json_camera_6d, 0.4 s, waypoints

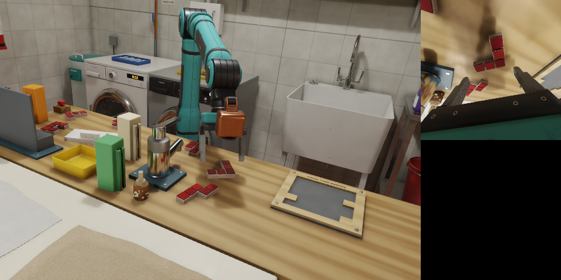R 33 47 860, -1 100 5, 98 0 20, 97. Camera 441, 8 -91 -40
{"arm": {"position": [0.033, 0.047, 0.860], "rotation": [-0.195, -0.053, 0.979, 0.981, 0.000, 0.195], "gripper": 0.097}}

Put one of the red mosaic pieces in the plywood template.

{"arm": {"position": [0.030, 0.079, 0.873], "rotation": [-0.203, -0.052, 0.978, 0.979, -0.004, 0.203], "gripper": 0.097}}
